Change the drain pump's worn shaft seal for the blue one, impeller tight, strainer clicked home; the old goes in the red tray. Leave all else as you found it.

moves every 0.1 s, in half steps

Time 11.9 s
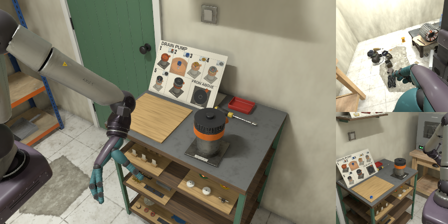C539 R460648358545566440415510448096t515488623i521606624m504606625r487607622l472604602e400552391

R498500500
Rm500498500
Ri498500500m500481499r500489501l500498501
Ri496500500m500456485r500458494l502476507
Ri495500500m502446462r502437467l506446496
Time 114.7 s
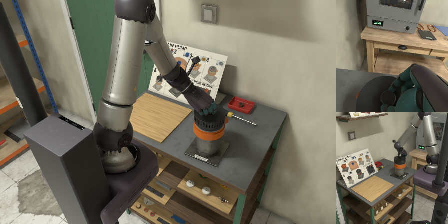C539 R533666460535589529564500423015t517524624i515564626m507545563r490543556l478541551e475550417

R501530497
R501530497
R499528498
R499526498
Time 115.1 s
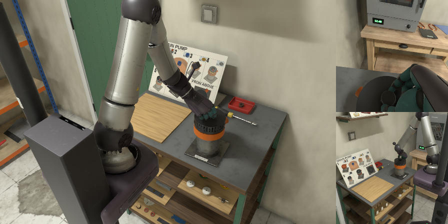C539 R533671460535589529564500423015t516524624i515564626m507545563r490543556l478541551e478552421

R498516497
hold
R499504498
R499498498
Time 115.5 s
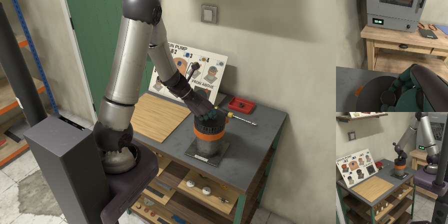C539 R533672460535589529564499423015t517524624i516564626m507545563r490543556l478541551e478553422

R499494498
R501490497
hold
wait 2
R498494497t502530490i505470487
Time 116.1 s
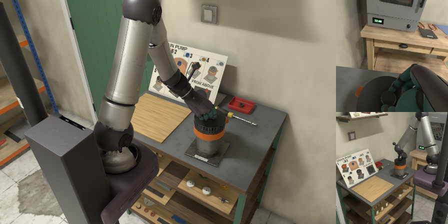C539 R533672460535589529564500423016t516524624i516564626m507545563r490543556l478541551e478553421

R498496497t501511498i502489497
R499498498t500499500i499501500
R499496498t500497500i499503500
R499480498t500496499i499505499
R499458498t500487499i500516499m500499505r500498504l500500503
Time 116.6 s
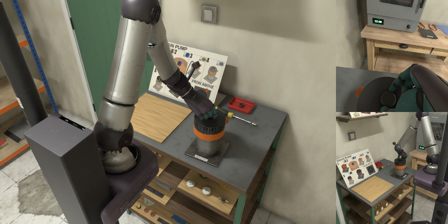C539 R533671460535589529564500423021t516521624i515568626m507545563r490543556l478541551e478552420

R500428504t500478500i500527499m500499506r500499503l500499503
R500406514m499500506r500498506l501498506
R501394528i500512500m499500506r500500504
R502394537m500499505r500500504l500500503
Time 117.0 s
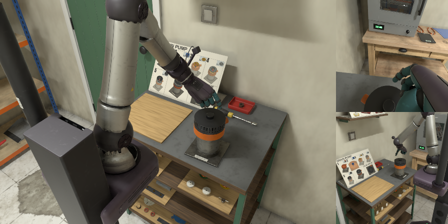C539 R533654464535589529564500423055t516499624i515595625m506544571r490541563l479539557e471548412

R503412536m500499504r500500502l500500502
R503434531t499500500r500500502
R502462518
R501480509t500501500r500500501l501500501
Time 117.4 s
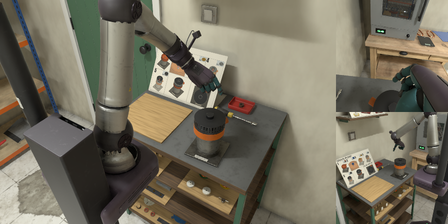C539 R533644469535589529564500423055t515499624i515595626m506543574r490541565l478539559e467547408

Rr500499501
hold
hold
hold
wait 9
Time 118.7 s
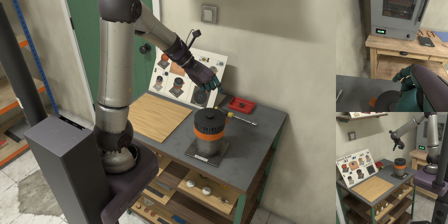C539 R533643469535589529564500423054t515500624i515595626m506543574r490540566l479539560e467547408

hold
hold
hold
hold
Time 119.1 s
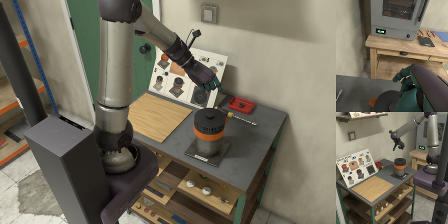C539 R533643469535589529564500423054t515500624i515595626m506543574r490540566l479539560e467547408

done
